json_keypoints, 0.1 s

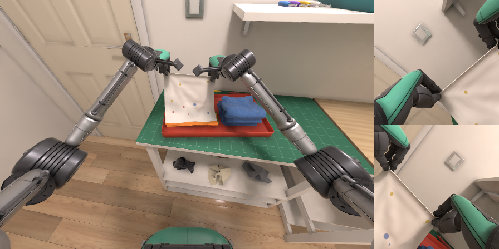R 686 -105 201, 48 0 -88, 87 12 47, 0, tips 14 41 124, 22 50 126, 5 48 125, -13 47 122, -28 49 109. L 706 90 213, 47 0 -88, -86 22 -46, 0, tips 15 -45 124, 22 -52 126, 5 -49 125, -13 -47 122, -27 -49 109. Base. Head 0 36. Camera 169 0 457, 68 0 -73, 0 -100 0
{"right": {"points": [628.6, -105.2, 306.0, 677.3, -106.4, 195.9, 694.7, -104.0, 205.3], "thumb": [14.4, 41.5, 124.2], "index": [22.2, 50.1, 125.6], "middle": [5.0, 48.3, 124.8], "ring": [-12.7, 46.8, 121.7], "little": [-27.6, 49.1, 109.4]}, "left": {"points": [650.0, 90.3, 318.9, 697.6, 92.4, 208.3, 714.8, 87.9, 217.5], "thumb": [14.7, -44.5, 123.5], "index": [21.8, -51.5, 126.0], "middle": [5.3, -48.8, 124.8], "ring": [-12.9, -47.4, 121.7], "little": [-27.2, -49.1, 108.8]}, "base": [0.0, 0.0, 0.000], "head": [0.001, 0.628]}

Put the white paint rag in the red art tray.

{"right": {"points": [630.4, -103.8, 302.0, 679.1, -105.0, 191.9, 696.5, -102.5, 201.4], "thumb": [19.1, 72.2, 108.5], "index": [18.8, 30.8, 116.3], "middle": [5.1, 40.6, 120.6], "little": [-27.6, 49.0, 109.4]}, "left": {"points": [644.8, 92.7, 314.9, 692.4, 94.9, 204.3, 709.7, 90.4, 213.5], "thumb": [19.2, -73.0, 108.4], "index": [18.9, -31.1, 117.2], "middle": [4.9, -41.4, 121.3], "ring": [-12.9, -48.1, 121.6], "little": [-27.1, -48.9, 108.7]}, "base": [0.1, 0.0, 0.000]}
